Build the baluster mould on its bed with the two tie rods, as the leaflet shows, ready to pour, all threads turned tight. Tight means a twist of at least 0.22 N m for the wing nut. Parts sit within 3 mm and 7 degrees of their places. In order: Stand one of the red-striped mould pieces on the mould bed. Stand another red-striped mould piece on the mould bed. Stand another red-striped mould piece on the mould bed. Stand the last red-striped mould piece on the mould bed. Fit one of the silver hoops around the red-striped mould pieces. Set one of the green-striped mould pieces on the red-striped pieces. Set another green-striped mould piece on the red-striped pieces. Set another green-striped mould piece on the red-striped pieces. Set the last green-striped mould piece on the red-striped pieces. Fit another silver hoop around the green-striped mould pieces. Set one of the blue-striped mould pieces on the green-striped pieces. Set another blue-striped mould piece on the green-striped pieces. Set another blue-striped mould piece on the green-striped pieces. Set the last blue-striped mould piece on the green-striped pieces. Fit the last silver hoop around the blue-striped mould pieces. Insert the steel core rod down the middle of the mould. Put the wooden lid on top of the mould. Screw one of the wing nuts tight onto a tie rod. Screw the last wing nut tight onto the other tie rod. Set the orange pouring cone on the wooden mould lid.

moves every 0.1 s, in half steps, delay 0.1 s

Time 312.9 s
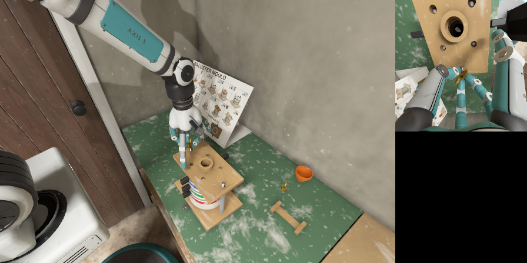C541 R486612363505600497412505546012t500487647i589471645m508512646r491511646l411471645e428482311

R499504497
R499502497
hold
hold
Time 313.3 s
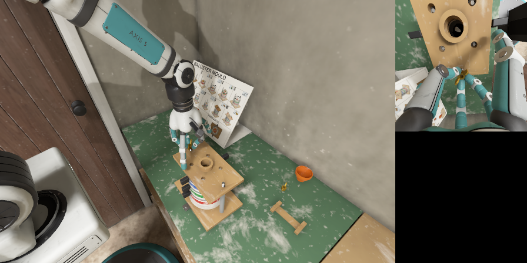C541 R486613363505600497412505546012t500487647i589471645m508512646r491512646l411471645e428483312

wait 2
R499502497
R499506497
R499506497
R499504497500502500500
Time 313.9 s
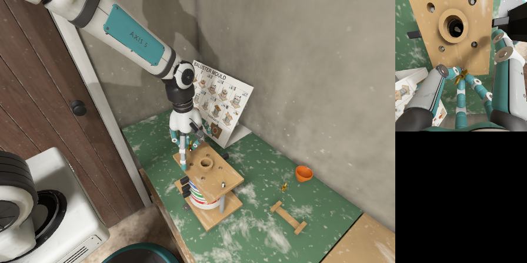C541 R486614363505600497412505546012t500487647i589471645m508512646r491512646l411471645e429483312

R499502497500510500500
R499500497500524500500
R499498497500552500500
R498498499500578500500
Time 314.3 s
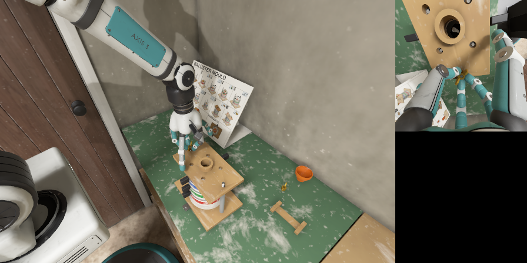C541 R486615363504600497416505554012t500487647i589471645m509511646r492512646l411471645e429483313

R498498499500590500500t500510494r503495498
R499498497500588500500
R499498497500566500500
R498498499500538500500
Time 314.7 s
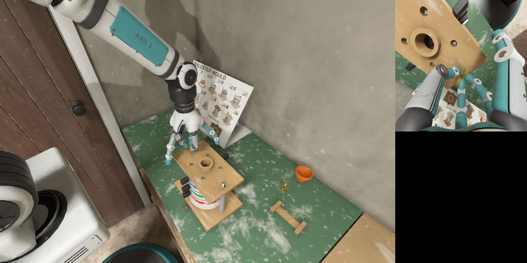C541 R486615363502600495462506592012t500487647i589471645m509511646r492512646l411471645e431484314

R498498499500518500500
hold
hold
R497498501506498502500t500508496m496496498r501496498
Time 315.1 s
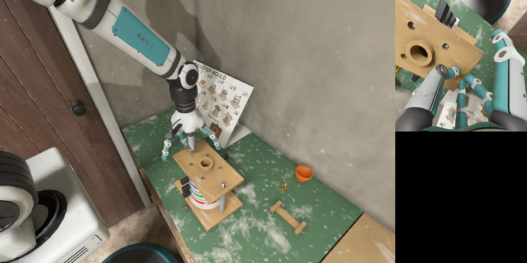C541 R486615363501600494479506598012t500487647i589471645m509511646r492512646l411471645e431484314

R497496501512498500500t500503498m499499499r500499499
R499494502509500501500t500501500m500501500r500501500
R497494505504500501500t500500499m501501500r500501500
R498496506t500500499m501501500r500501500
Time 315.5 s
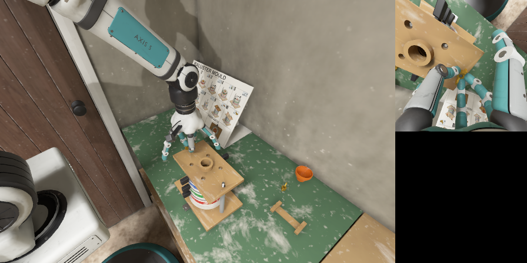C541 R486614363500600499479501598014t500485647i589471645m509511646r492512646l411471645e430483313

R497496505m501502500r499502500
R489496502t500501498m502503500r498503500
R482496502t500497498i508498496m504506500r496506500l492497496
R473498511t500494497i513496492m505508500r494508500l487496492
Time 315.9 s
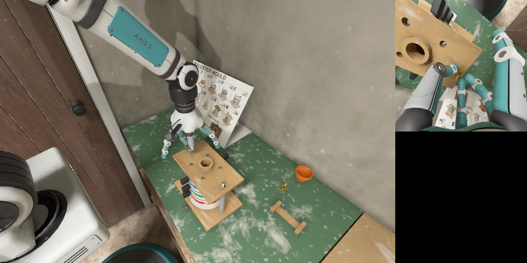C541 R486614364500600500479500598019t500480648i589471645m510513646r491514646l411471645e430483313

R471498522t500494497i513496492l487496492
R479498532t500496498i513496491l488496492
R496498536i510497493l491497494
R517500533t500503499i508497494l493498494
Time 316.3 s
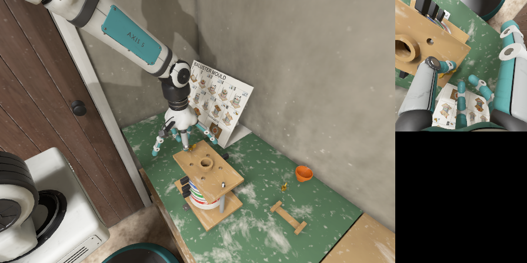C541 R481614369500600500479500598038t500469646i603466637m515520646r486521646l397467637e428483314

R533500522t500505498i505498495l494498495
R544498505t500505499i503499497
R543498485t500503500l497499497
R530500469t500502501i504499496
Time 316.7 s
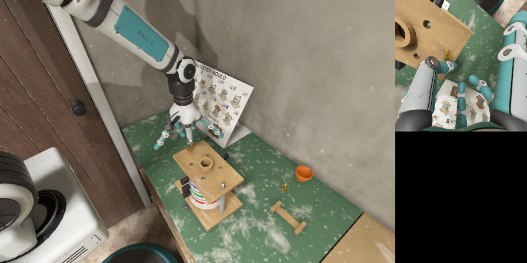C541 R485614373500600499480501598036t500473645i610464632m515521646r485522646l389464630e432485317

R511500457i504499496
R490500457t500496503
R473500465t500495503
R462500485t500494503l500500501
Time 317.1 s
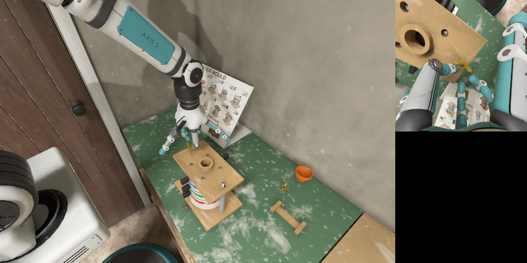C541 R489614367500600500479500598033t500478645i610464632m515521646r485522646l388464629e432484314

R458500501
R467500521l500500501
R481500533
R503500535
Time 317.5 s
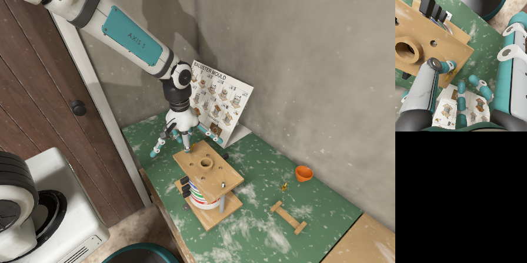C541 R481614367500600500479500598038t500470648i610464632m515521646r485522646l387463629e428483313

R520498532502498501500t500504498l499500499
R536498519502496501500t500505498
R547498502501494498500t500505498l498499498
R540498479501494498500t500504499
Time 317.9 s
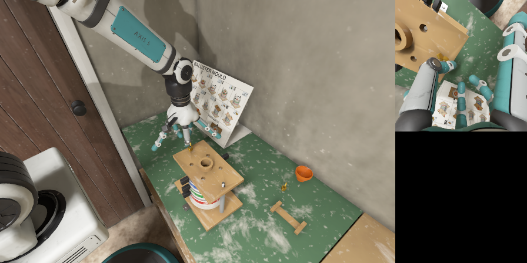C541 R483614374500600500478500598037t500472647i610464632m515521646r485522646l389464631e431485317

R526498464501492498500
R503500456500492500500t500498501l499500499
R483500457500492500500t500496502
R467500471500492500500t500494502
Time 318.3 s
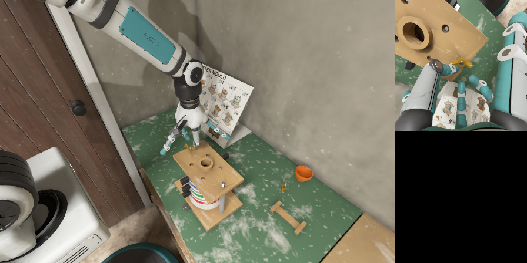C541 R489614368500600500474500596032t500479645i610464632m515521646r485522646l387463629e433485315

R458500487500492500500t500494502
R460500507500492500500l498499498
R467500524500492500500
R487500534500494500500
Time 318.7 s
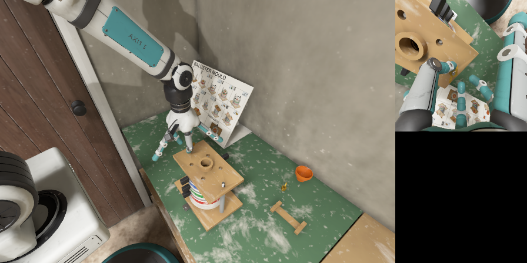C541 R482614366501600500468500595038t500471648i610464632m515521646r485522646l389464631e428483313

R505500537502494501500t500503499
R525498528502492501500t500505498
R539498516502490501500t500505498
R544498495500490500500t500504499
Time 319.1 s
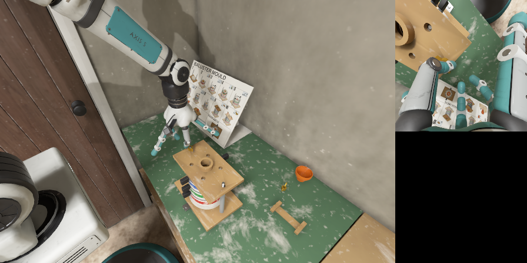C541 R481615372500600500463500593037t500472647i610464632m515521646r485522646l387463629e430484316

R536498474501492498500
R518500462501492498500t500498501
R498500456502492501500
R478500461500492500500t500494502
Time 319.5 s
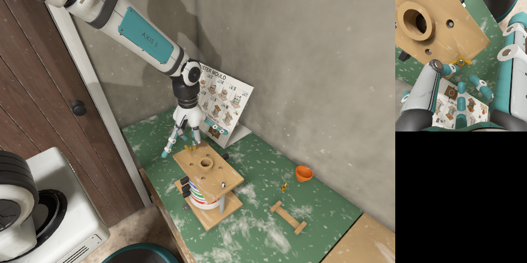C541 R488614369500600500458500591033t500479645i610464632m515521646r485522646l387463629e432485316

R465498472500492500500t500494502
R458500491500492500500t500495502
R459500511500492500500
R472500527500492500500
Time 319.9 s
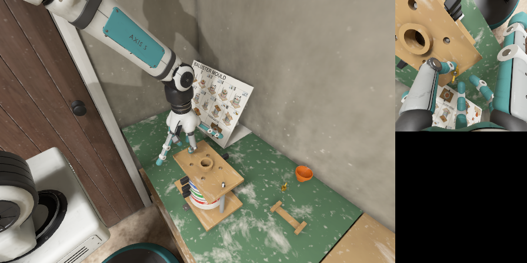C541 R482615365500600500452500588038t500471647i610464632m515521646r485522646l387463629e428483312

R492498538500492500500t500503499
R513498535502492501500t500505499
R530498527502492501500t500506498
R544498510503492499500t500504499
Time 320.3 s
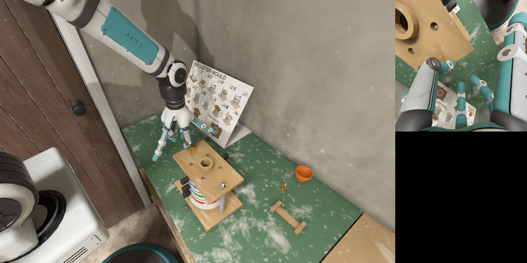C541 R479615371500600499447501585038t500471648i610464632m515521646r485522646l387463629e429484315

R543500490501492498500
R531500470500494500500
R515500459500496500500
R493500457500496500500t500496501
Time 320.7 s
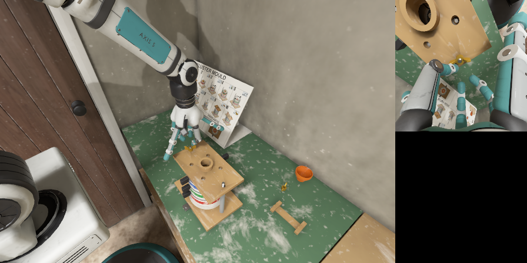C541 R486615370500600500443500582033t500478645i610464632m515521646r485522646l387463629e432485316

R476498463t500495501
R473498475t500496501
R478496486t500497501
R487488494
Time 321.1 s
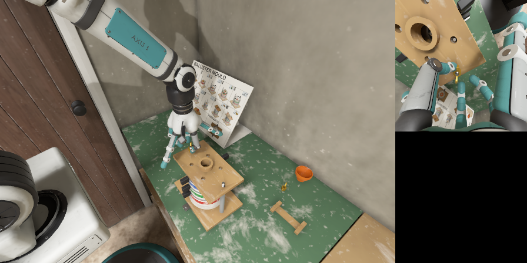C541 R484615364500600500441500581036t500473647i610464632m515521646r485522646l387463629e429483312

R495478497
R504476498t500502499
R509482497t500503499
R513490494t500503499
